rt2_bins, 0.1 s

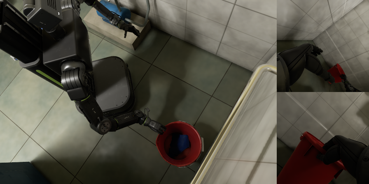R 405 -440 261, 51 -41 -76, 59 -48 65, 0, tips 17 29 103, 18 43 105, 4 39 103, -11 37 101, -23 48 91. L 335 228 423, 2 -100 3, -98 -2 20, 81, tips 13 10 103, 18 -89 104, 3 -89 105, -11 -90 102, -24 -88 86. Camera 453 -623 1591, -12 34 -93, 96 -18 -19

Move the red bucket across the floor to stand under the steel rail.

0 129 129 124 127 128 128 255 128 128 128 128 128 128 128 128 128 128 128 128 128 128 128 128 128 128 128 128 128 0 128 128 128 128 128 128 128 128 128 128 128 128 128 128 128
